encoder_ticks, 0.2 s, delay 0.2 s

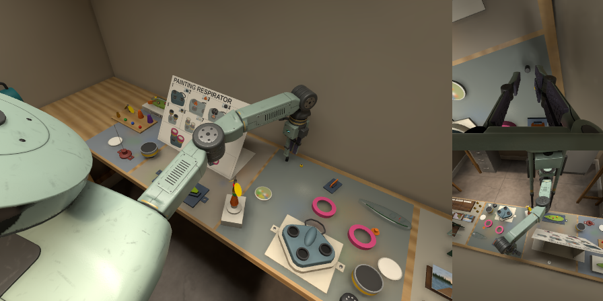R joints 4 104 94 40 78 98 -105, 848 -287 903, 0 0 -100, 86 -50 0, 27. Torso joints 585. Base. Camera 77 -315 1568, 68 27 -68, 38 -93 1
2097,3236,3123,2506,2930,3165,858,27,585,0,0,2048

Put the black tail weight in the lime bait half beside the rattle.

2093,3224,3124,2506,2930,3157,862,27,585,0,0,2048
